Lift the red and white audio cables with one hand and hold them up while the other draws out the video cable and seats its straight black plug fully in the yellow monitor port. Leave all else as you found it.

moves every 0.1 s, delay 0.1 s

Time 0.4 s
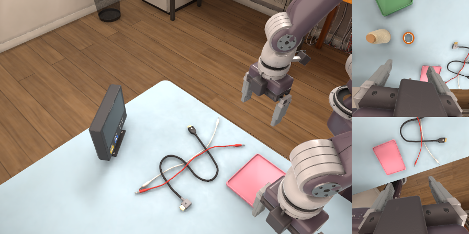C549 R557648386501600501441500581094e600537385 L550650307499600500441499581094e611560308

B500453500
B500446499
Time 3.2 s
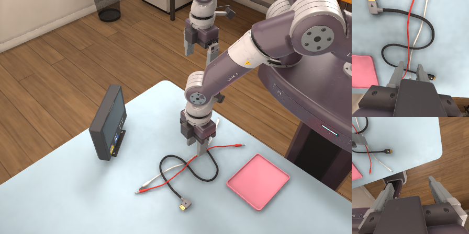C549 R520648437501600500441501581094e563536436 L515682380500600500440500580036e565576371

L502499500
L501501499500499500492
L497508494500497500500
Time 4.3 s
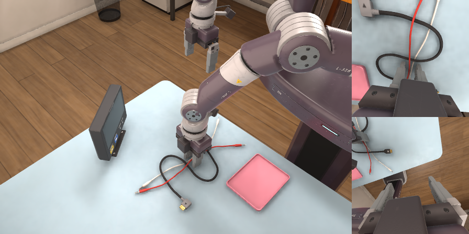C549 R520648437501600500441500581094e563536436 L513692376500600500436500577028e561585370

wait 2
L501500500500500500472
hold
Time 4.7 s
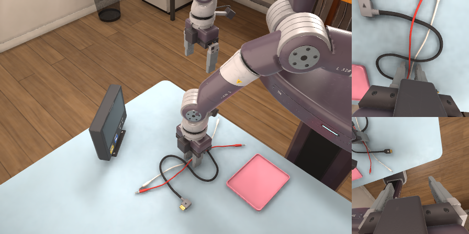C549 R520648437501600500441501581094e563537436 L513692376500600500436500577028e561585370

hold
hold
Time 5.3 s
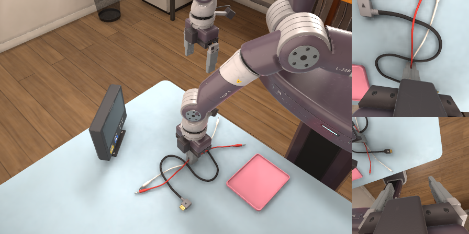C549 R520648437501600500441501581094e563536436 L513692376500600500436500577003e561585370

R499504494501511503490 L502496499502500501500
R498509489502521506500 L502492498507501503500
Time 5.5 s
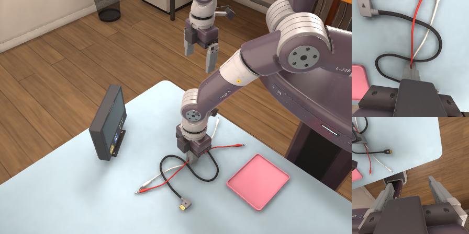C549 R520649437501600500444500583094e563537436 L513692376500600500436500577003e561585370

R496514485502530509489 L502491496512503504500
R495516482502534510500 L502492495516504506500
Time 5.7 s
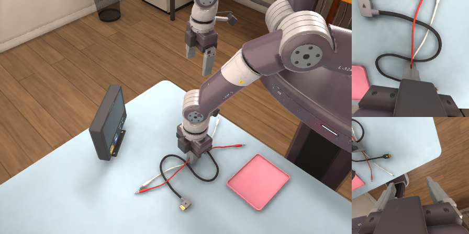C549 R519651435497600502456497590084e562537435 L513691376498600504437496577003e561583368

R494516482501536510500 L502494494518504507500
R494516482501537510488 L503495494519505507500
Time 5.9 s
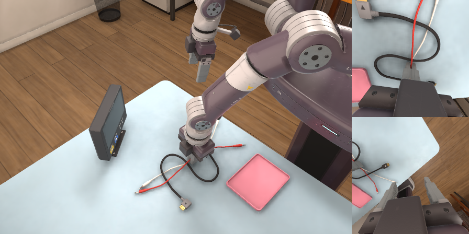C549 R518655431491599506481492598073e560538433 L513689375494599516439484578003e562580363

R495517481502537511500 L503495494520505508500
R495517481502538511488 L503494494520505508500
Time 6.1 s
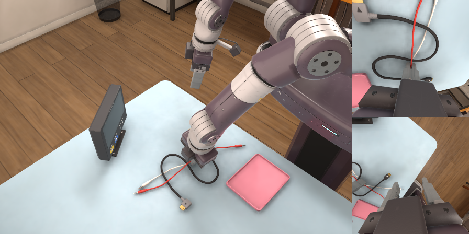C549 R516658427486598511509490599061e558541430 L514688374490595529443471577003e563580358

R495519480502542512500 L503493494520505508500
R495522478502546513493e481525471 L502494494520505508500
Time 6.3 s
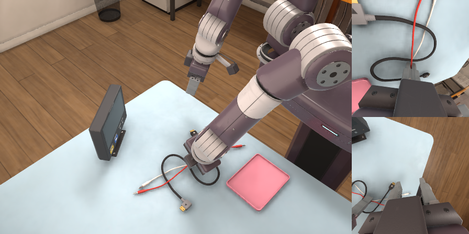C549 R515662423482597518538490592049e557546426 L514687372486589543448456574003e564581352

R497524475502541512500 L502495495517504507500
R499525473501532510500 L501496496513502505500
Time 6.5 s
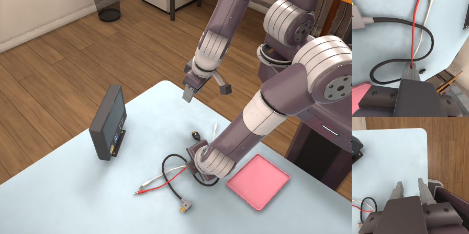C549 R514667419481594527567493573042e554552420 L515686371483581556454443568003e564583346

R502525474501520506500 L501497498507501502500
R504523476500510503500
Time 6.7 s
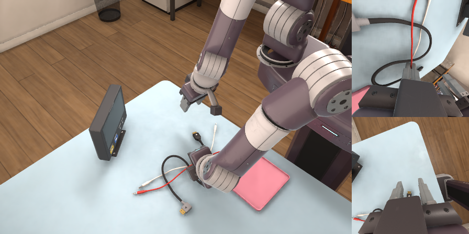C549 R513673413481592533584498554042e550558413 L514685370481574564458435563003e565586342

R504518481
R504512487
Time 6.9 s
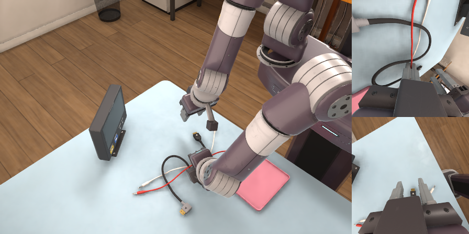C549 R513678407482592536588499547042e548563408 L515685370481573566458434562003e564586342

R503506493
hold
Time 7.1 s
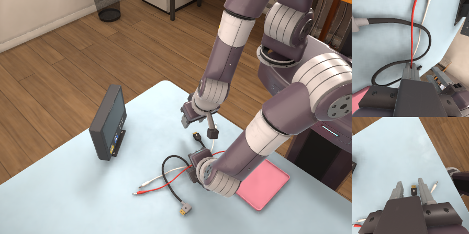C549 R514681405482592536589500546042e547566405 L515685370481573566458434562003e564586342

hold
hold
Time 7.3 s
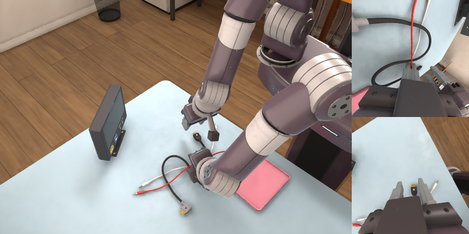C549 R514682404482592535589500547042e547566405 L515685370481573566458434562003e564586342

hold
L502499500
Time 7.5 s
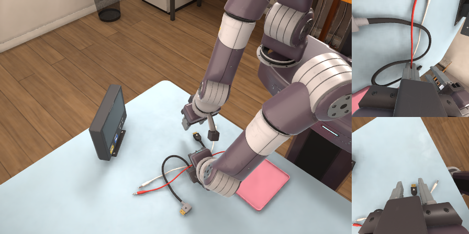C549 R514682404482592535588500547042e547566405 L515685370481573566458434562003e564586342

R501498500 L502498500
L502498500
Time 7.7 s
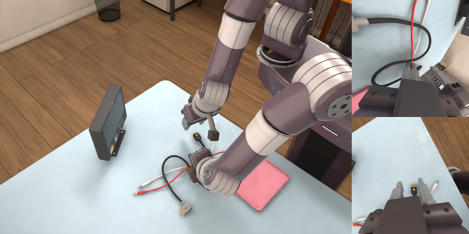C549 R514682404482592535588500547042e547566405 L515685370481573566458434562003e564586342

hold
hold
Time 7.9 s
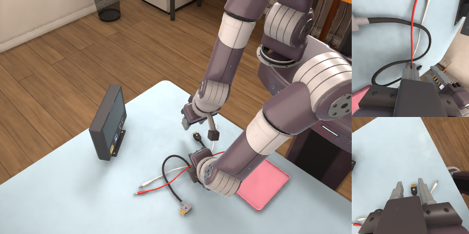C549 R514681404482592535588500547042e547566405 L515685370481573566458434562003e565586342

hold
hold
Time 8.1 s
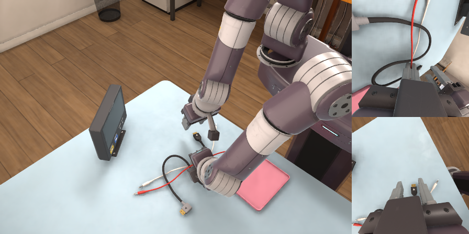C549 R514681404482592535588500547042e547566405 L515685370481573566458434562003e565586342

hold
hold
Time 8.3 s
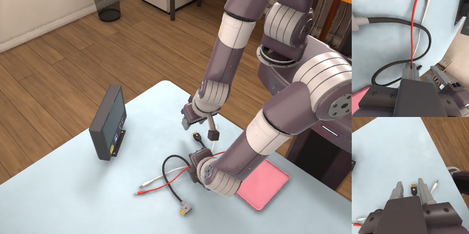C549 R514681404482592535588500547042e547566405 L515685370481573566458434562003e565586342

hold
hold
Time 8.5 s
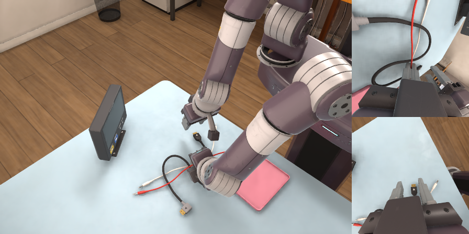C549 R514681404482592535588500547042e547566405 L515685370481573566458434562003e565586342

hold
hold
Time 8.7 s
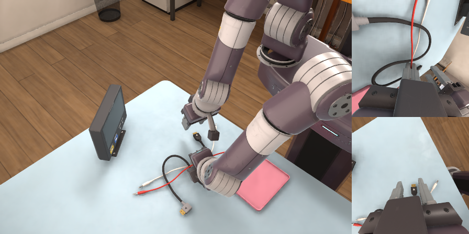C549 R514681404482592535588500547042e547566405 L515685370481573566458434562003e565586342

hold
hold
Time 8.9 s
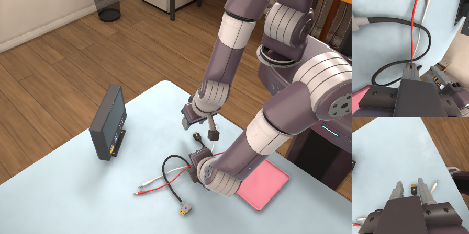C549 R514681404482592535588500547042e547566405 L515685370481573566458434562003e565586342

hold
hold
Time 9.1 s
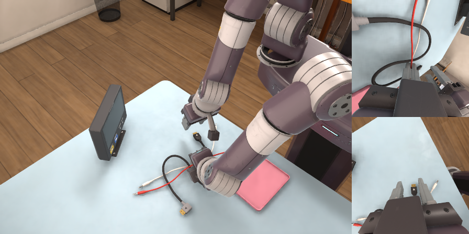C549 R514681404482592535588500547042e547566405 L515685370481573566458434562003e565586342

hold
hold
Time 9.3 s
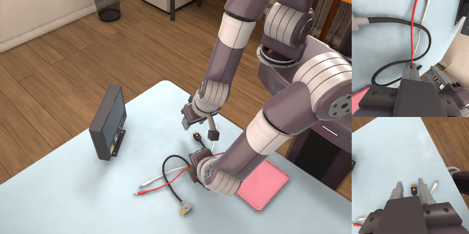C549 R514681404482592535588500547042e547566405 L515685370481573566458434562003e565586342

hold
hold
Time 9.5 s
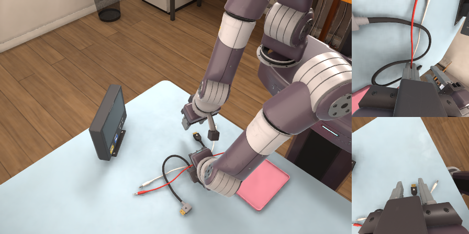C549 R514681404482592535588500547042e547566405 L515685370481573566458434562003e565586342

hold
hold
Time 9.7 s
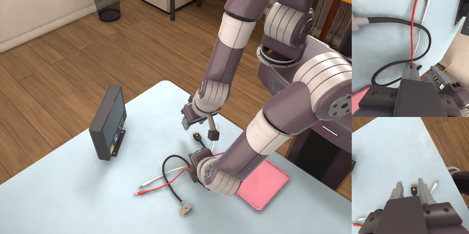C549 R514681404482592535588500547042e547566405 L515685370481573566458434562003e565586342

hold
hold
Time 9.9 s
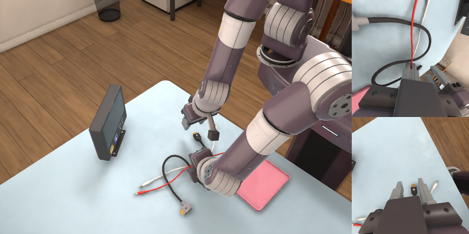C549 R514681404482592535588500547042e547566405 L515685370481573566458434562003e565586342

hold
hold
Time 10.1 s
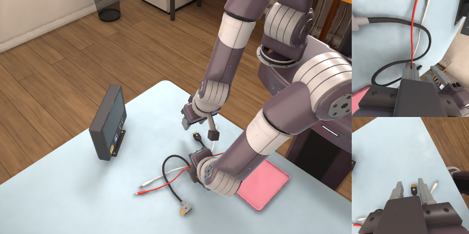C549 R514681404482592535588500547042e547566405 L515685370481573566458434562003e565586342

hold
R507504492495503498496
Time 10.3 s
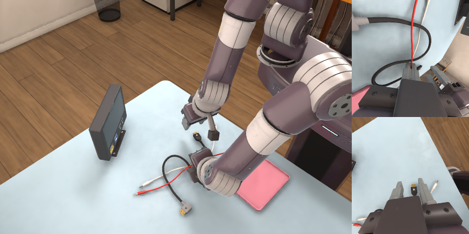C549 R514681404482592535588500547042e547566405 L515685370481573566458434562003e565586342

R512511484491505496490
R513517484492505496500
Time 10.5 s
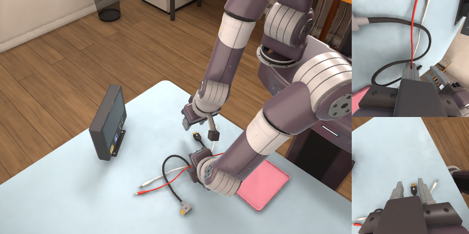C549 R515682403483593533589500545038e547566405 L515685370481573566458434562003e565586342

R510520487494503497500
R506516492496502499500
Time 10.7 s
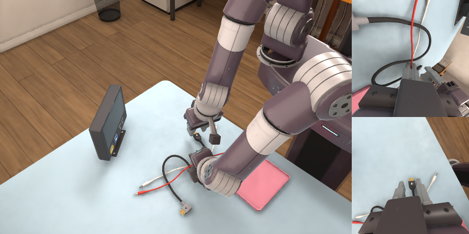C549 R518686399487595528591500542032e546568403 L515685370481573566458434562003e565586342

R503510497
R502504500499500500500
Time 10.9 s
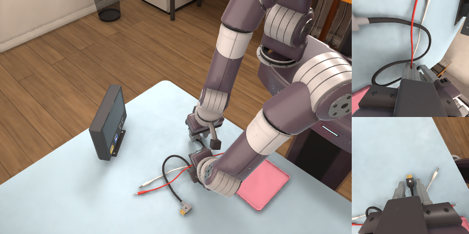C549 R519690397489596526592500540032e545570402 L515685370481573566458434562003e565586342

hold
hold
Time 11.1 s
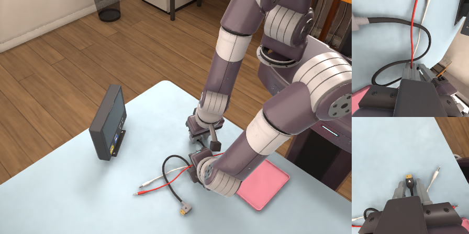C549 R519691397489596525592500540032e545571401 L515685370481573566458434562003e565586342

hold
R500499500500500500468
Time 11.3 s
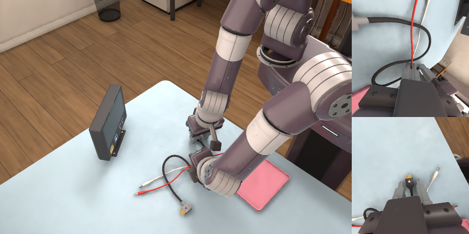C549 R519691397489596525592500540032e545571401 L515685370481573566458434562003e565586342

hold
hold
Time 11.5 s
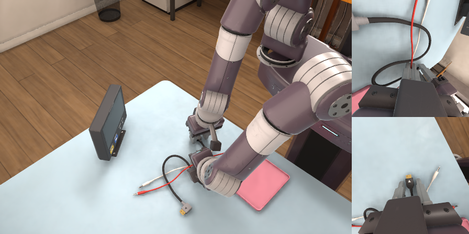C549 R519691397489596525592500540030e544571401 L515685370481573566458434562003e565586342

hold
hold
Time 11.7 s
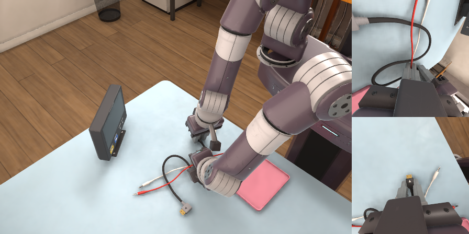C549 R519691397489596525592500540019e544571401 L515685370481573566458434562003e565586342

hold
L502497497501499500500
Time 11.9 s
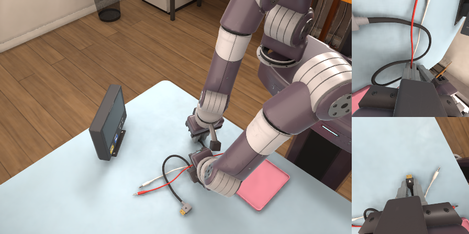C549 R519691397489596525592500540019e544571401 L515685370481573566458434562003e565586342

L504493494501496499500
L506488489500493498500
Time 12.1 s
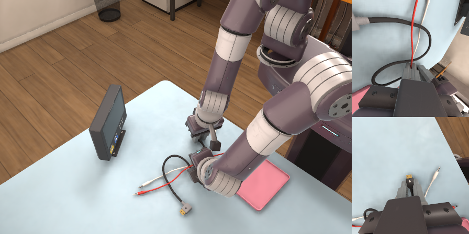C549 R519691397489596525592500540019e544571401 L515685369481573566458433561003e565586341

L508483484500491497500
L510479483501490495500
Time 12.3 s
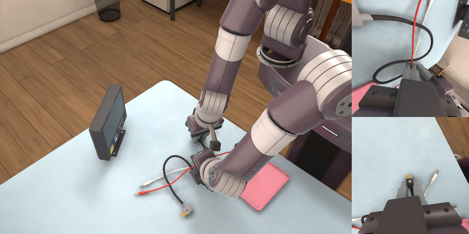C549 R519691397489596525592500540019e544571401 L516682367478573565454434559003e567583340

L510476483501490495500
L511472484500490495500
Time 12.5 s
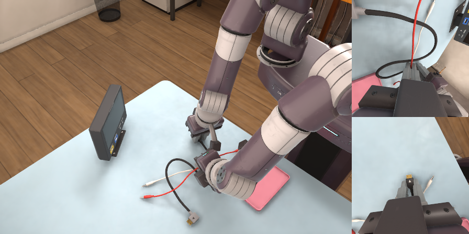C549 R519691397489596525592500540019e544571401 L518678363476573564447435554003e569579338

L512468487500491494500
L513465489500491494500
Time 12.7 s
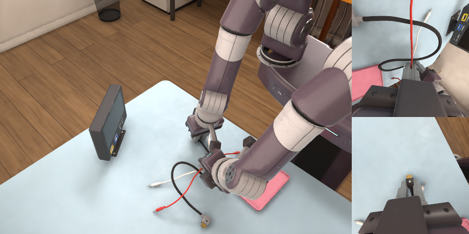C549 R519691397489596525592500540019e544571401 L520672360473574562441437550003e573573337

L513464490499492495500
L512462492498493496500
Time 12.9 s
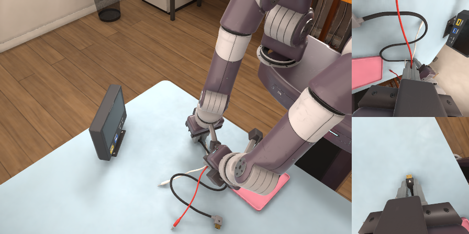C549 R519691397489596525592500540019e544571401 L523665357472575560434440545003e578566337

L511462495497493497500
L510463497496494498500
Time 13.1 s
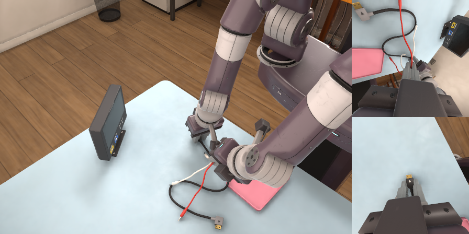C549 R519691397489596525592500540019e544571401 L526657355471577557430442542003e583559339

L509464499496495499500
L508466499496495499500
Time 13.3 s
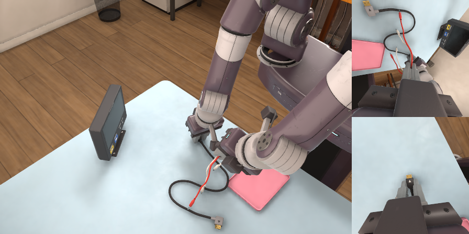C549 R519691397489596525592500540019e544571401 L528649354469579553427444540003e589553341

L508469499496495499500
L506477500497497500500
